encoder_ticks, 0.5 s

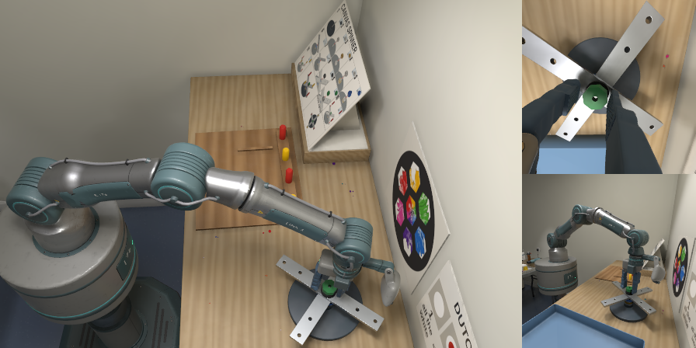R joints 13 60 55 0 66 94, 743 -163 112, -1 0 -100, 96 -28 -1, 46. Torso joints 263. Base. Camera 547 -657 1260, 0 60 -80, 100 0 0
2194,2725,2669,2048,2799,3113,46,263,0,0,2048

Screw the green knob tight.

2179,2703,2712,2054,2776,2461,46,263,0,0,2048
